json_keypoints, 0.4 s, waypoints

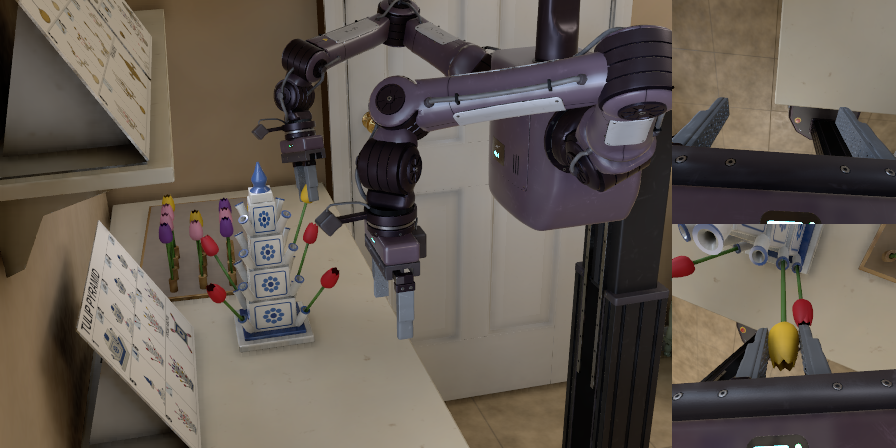R 456 -269 241, -3 31 -95, 33 -89 -31, 30. L 445 334 298, 0 0 -100, 0 -100 0, 110. Base. Camera 703 1285 852, -18 -90 -40, -98 21 -5
{"right": {"points": [459.4, -306.8, 354.7, 447.4, -247.2, 248.3, 463.7, -291.4, 233.2]}, "left": {"points": [444.7, 334.2, 417.9, 444.5, 269.2, 297.9, 444.5, 399.2, 297.9]}, "base": [0.0, 0.0, 0.000]}

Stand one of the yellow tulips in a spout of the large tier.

{"right": {"points": [469.9, -296.8, 332.6, 458.7, -238.4, 225.8, 474.0, -280.0, 211.6]}, "left": {"points": [444.6, 334.5, 417.9, 444.4, 269.4, 297.9, 444.5, 399.4, 297.8]}, "base": [-0.1, -0.3, 0.000]}
